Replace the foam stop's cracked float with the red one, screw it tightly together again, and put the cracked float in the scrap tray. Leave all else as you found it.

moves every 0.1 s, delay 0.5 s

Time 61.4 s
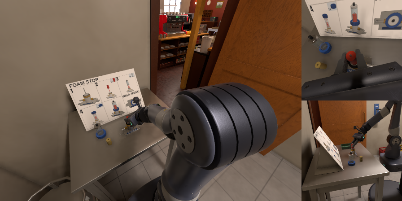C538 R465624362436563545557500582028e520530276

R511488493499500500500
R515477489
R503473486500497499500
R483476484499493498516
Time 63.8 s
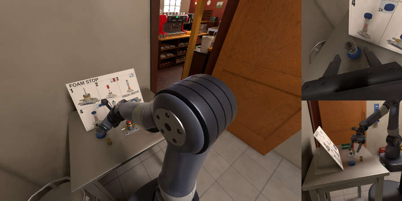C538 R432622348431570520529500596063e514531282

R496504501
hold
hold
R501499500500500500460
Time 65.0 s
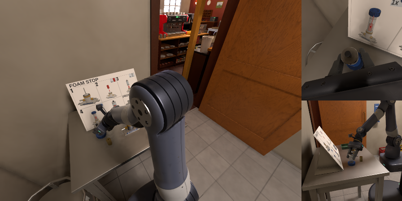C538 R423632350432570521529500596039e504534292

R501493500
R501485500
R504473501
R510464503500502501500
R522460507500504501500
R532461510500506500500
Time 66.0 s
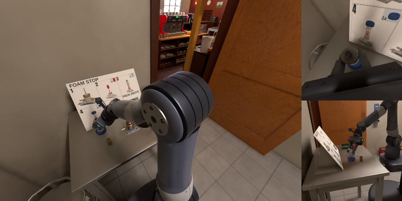C538 R426620351432570522531500595035e509532286

R547479514500510499500
R545487513500509500500
R533503510500507500500
R519517506500504500500
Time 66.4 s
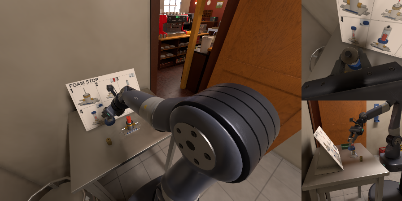C538 R443605356435569530543501590035e520530274

R508520504
R503515501
R501508500
hold
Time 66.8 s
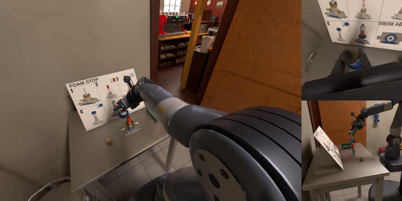C538 R462597361440569539555501583035e525531263

hold
hold
hold
R500501499
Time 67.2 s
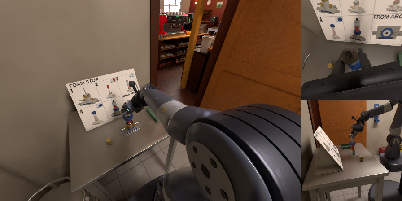C538 R465605362441570541557501582035e524531264

R500502499
R500503500
R501505500
R501505500
R501505500
R500505500
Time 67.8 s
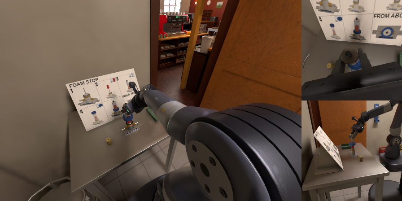C538 R465605362441570541557501582035e524531265

R500505500
R500505500
R501505500
R501505500
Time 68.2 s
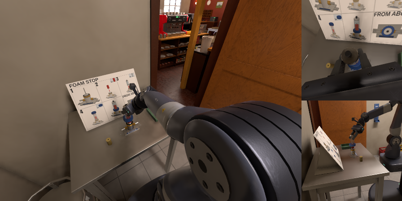C538 R465607362441570541557501582035e523531266

R501505500
R500506500
R500506500
R501505500
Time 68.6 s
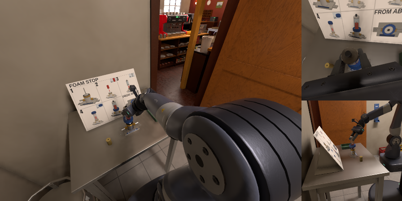C538 R465610362441570541557501582035e523530267

R501504500
R501505500
R500505500
R500505500
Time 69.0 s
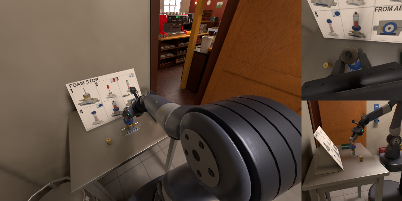C538 R465612362441570541557501582035e522530268

R500505500
R501506500
R501506500
R500506500
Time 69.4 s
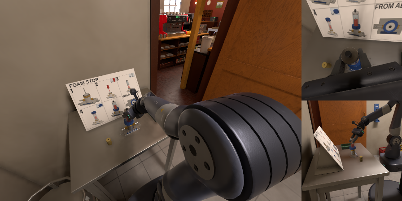C538 R465615362441570541557501582035e522530269

R500504500
R500500500500500500500
hold
hold
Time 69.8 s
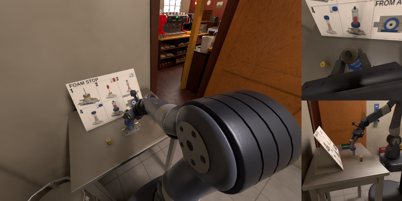C538 R465617362441570541557501582035e521530271

hold
hold
hold
R500500500500500500514
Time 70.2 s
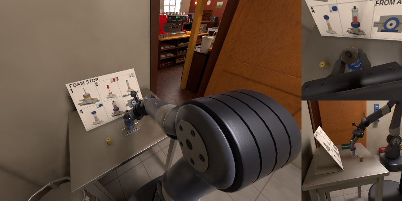C538 R465617362441569541557500582035e521530271

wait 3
R500500500500500500526
R500500500500498500500
R500501499500494500500
R500503499500487500500
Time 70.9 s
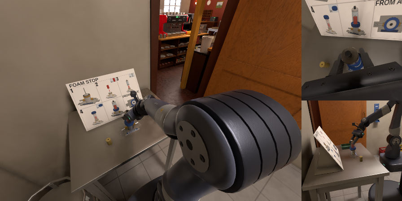C538 R465617362441570541557500582047e521530271

R500505499500480501500
R500507498500473502500
R500509497500468501500
R500510497500466501500
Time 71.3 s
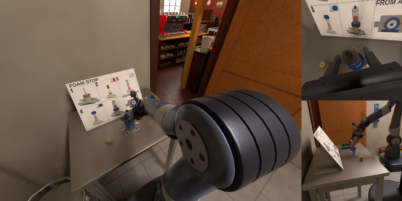C538 R465618362441570541557500582062e521530271

R500510497500465502500
R500510497500464502500
R501510497500464501500
R502510496499465501500
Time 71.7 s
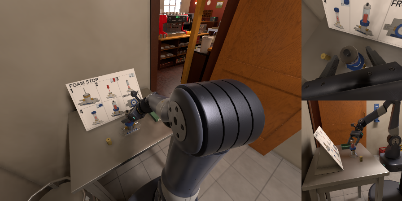C538 R465620361431569522530500595075e519531281

R502510496499466501500
R502509497499469501500
R502508497499473501500
R502506498499479501500
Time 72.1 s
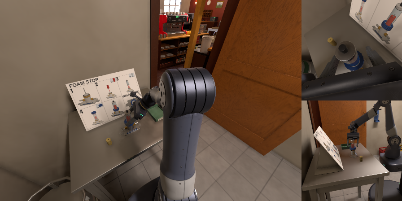C538 R465624360428568484478500597075e516535302

R501503499500487500500
R501501499500494500500
hold
R501500499
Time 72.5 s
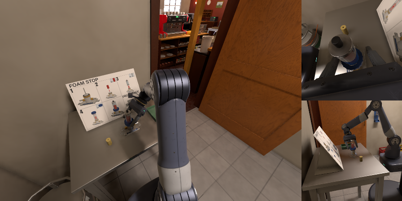C538 R466628358445567450433500574075e511543319

R501500499500500500500
R501499499500500500486
hold
R501499499501500500460
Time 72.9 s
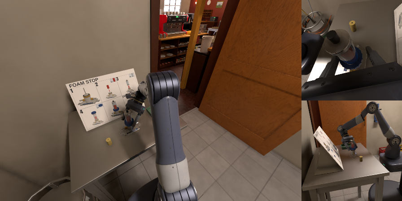C538 R466630358457566438418500557075e508548324

R500500499501505500460
R499501500500513500460
R497501501500525500490
R496501502501538500490
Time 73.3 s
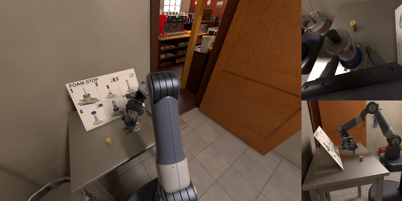C538 R466630358457566438418500557075e508548325

R496501503500545500490
R497500504500548500500
R497500504500550499500
R498500504500550499500
